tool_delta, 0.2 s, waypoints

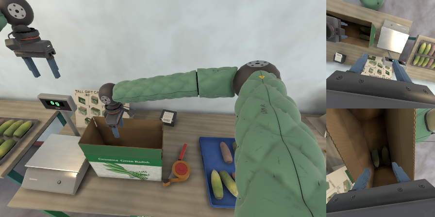R -202 565 458, 0 100 -5, -6 -5 -100, 64. L -445 297 510, 0 100 -7, -100 0 5, 70. Base. Camera 915, 2 68 74, 100 -2 0

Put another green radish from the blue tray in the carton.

R543503454498503504500 L500501500 B500500500
